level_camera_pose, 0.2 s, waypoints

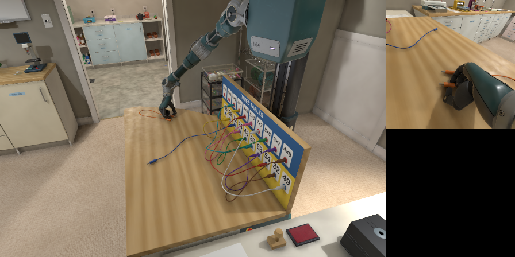R -155 693 1184, 38 86 -33, -64 -1 -77, 5, tips 19 33 106, 18 61 107, 6 44 74, -10 40 66, -21 39 59. Base. Camera 689, -2 55 84, 100 4 0
R461673546538586467436499423005t500500500i500500500m500500500r500500500l500500500 B500500500

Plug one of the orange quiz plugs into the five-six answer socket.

R462674546539586467436499423002t498502501i500496501m500500499l500500501 B501500500
